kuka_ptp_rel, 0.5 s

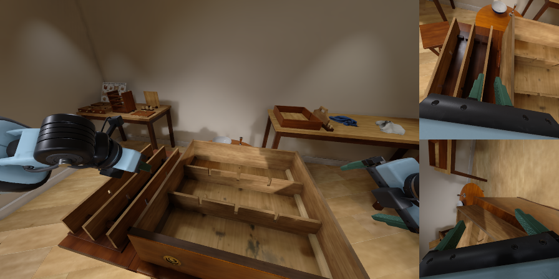R joints 91 63 -46 131 -121 92 120, 509 -299 1070, 67 -1 -74, -67 -45 -60, 110. L joints 120 72 -78 135 -110 81 60, 474 293 1066, 61 -4 -79, -7 -100 0, 24. Torso joints 418. Base. Head 13 30. Camera 196 20 1351, 85 19 -50, 22 -98 0

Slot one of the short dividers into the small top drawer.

L: PTP_REL {A1 -6.10, A2 1.67, A3 -2.76, A4 1.44, A5 -7.98, A6 -3.94, A7 3.29}
